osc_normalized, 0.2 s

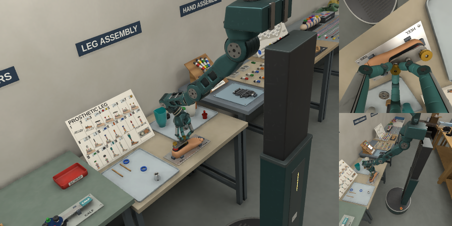R 493 -23 101, 0 0 -100, 88 48 0, 18, tips 0 -17 151, 15 8 151, -16 9 152. Base. Camera -581 993 1119, 65 -57 -50, -71 -69 -14

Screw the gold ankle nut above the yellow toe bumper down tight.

[0.001, -0.003, 0.004, -0.007, 0.002, -0.593, 0.96, 0.000, 0.000, 0.000, 0.000, 0.000, 0.000, 0.000, 0.000, 0.000, 0.000, 0.000, 0.000]
